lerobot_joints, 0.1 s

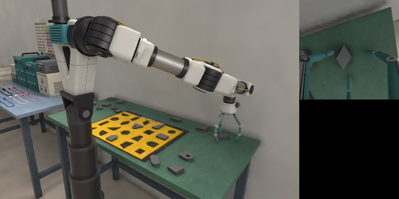R joints 63 36 -72 40 -105 74 -47, 664 -355 20, 1 2 -100, -66 -75 -2, 107, tips 0 -60 199, 51 30 199, -52 30 199. Torso joints 515. Base. Camera -358 -816 572, 66 68 -31, 72 -69 0
{"j1.pos": 63.1, "j2.pos": 36.2, "j3.pos": -71.5, "j4.pos": 40.1, "j5.pos": -104.7, "j6.pos": 73.9, "j7.pos": -46.6, "grip.pos": 61, "thumb_x.pos": 0.0, "thumb_y.pos": -59.7, "thumb_z.pos": 199.4, "index_x.pos": 51.4, "index_y.pos": 29.9, "index_z.pos": 199.3, "middle_x.pos": -52.3, "middle_y.pos": 30.2, "middle_z.pos": 199.5, "t1.pos": 515.2, "forward.pos": 0.0, "left.pos": 0.0, "turn_left.pos": 0.0}

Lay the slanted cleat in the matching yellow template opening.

{"j1.pos": 62.7, "j2.pos": 35.9, "j3.pos": -71.5, "j4.pos": 39.3, "j5.pos": -104.8, "j6.pos": 73.2, "j7.pos": -46.8, "grip.pos": 49, "thumb_x.pos": 0.0, "thumb_y.pos": -47.8, "thumb_z.pos": 199.4, "index_x.pos": 40.5, "index_y.pos": 23.9, "index_z.pos": 199.3, "middle_x.pos": -42.3, "middle_y.pos": 24.2, "middle_z.pos": 199.5, "t1.pos": 515.2, "forward.pos": -0.1, "left.pos": 0.0, "turn_left.pos": 0.0}
